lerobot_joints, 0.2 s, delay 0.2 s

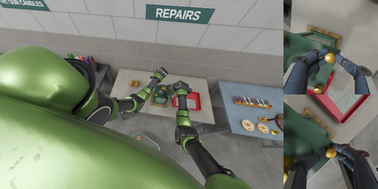R joints -24 25 68 26 -70 130, 591 47 199, -4 -8 -100, -33 -94 9, 14, tips 0 -18 145, 12 13 145, -12 14 146. L joints -4 24 70 -24 -68 -135, 655 212 200, -8 -5 -100, 80 59 -9, 14, tips 0 17 144, 12 -14 145, -12 -15 146. Torso joints 831. Base. Camera 92 39 1018, 40 26 -88, 54 -84 0
{"right_j1.pos": -23.9, "right_j2.pos": 25.4, "right_j3.pos": 67.6, "right_j4.pos": 26.5, "right_j5.pos": -69.8, "right_j6.pos": 129.5, "right_grip.pos": 11, "right_thumb_x.pos": 0.0, "right_thumb_y.pos": -17.7, "right_thumb_z.pos": 144.6, "right_index_x.pos": 11.5, "right_index_y.pos": 12.6, "right_index_z.pos": 144.7, "right_middle_x.pos": -11.5, "right_middle_y.pos": 14.5, "right_middle_z.pos": 146.0, "left_j1.pos": -4.4, "left_j2.pos": 24.2, "left_j3.pos": 69.7, "left_j4.pos": -23.8, "left_j5.pos": -68.0, "left_j6.pos": -135.2, "left_grip.pos": 11, "left_thumb_x.pos": 0.0, "left_thumb_y.pos": 16.8, "left_thumb_z.pos": 144.3, "left_index_x.pos": 11.5, "left_index_y.pos": -14.3, "left_index_z.pos": 144.8, "left_middle_x.pos": -11.5, "left_middle_y.pos": -14.5, "left_middle_z.pos": 145.8, "t1.pos": 830.9, "forward.pos": 0.0, "left.pos": 0.0, "turn_left.pos": 0.0}

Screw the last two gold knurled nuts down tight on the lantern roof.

{"right_j1.pos": -26.6, "right_j2.pos": 21.9, "right_j3.pos": 72.9, "right_j4.pos": 7.7, "right_j5.pos": -59.2, "right_j6.pos": 166.9, "right_grip.pos": 0, "right_thumb_x.pos": 0.0, "right_thumb_y.pos": -2.6, "right_thumb_z.pos": 139.6, "right_index_x.pos": 11.5, "right_index_y.pos": 5.2, "right_index_z.pos": 141.7, "right_middle_x.pos": -11.5, "right_middle_y.pos": 3.6, "right_middle_z.pos": 142.0, "left_j1.pos": -2.0, "left_j2.pos": 21.7, "left_j3.pos": 73.4, "left_j4.pos": -7.4, "left_j5.pos": -59.8, "left_j6.pos": -167.1, "left_grip.pos": 0, "left_thumb_x.pos": 0.0, "left_thumb_y.pos": 3.1, "left_thumb_z.pos": 138.5, "left_index_x.pos": 11.5, "left_index_y.pos": -7.9, "left_index_z.pos": 142.3, "left_middle_x.pos": -11.5, "left_middle_y.pos": -3.7, "left_middle_z.pos": 141.8, "t1.pos": 830.9, "forward.pos": 0.0, "left.pos": 0.0, "turn_left.pos": 0.0}
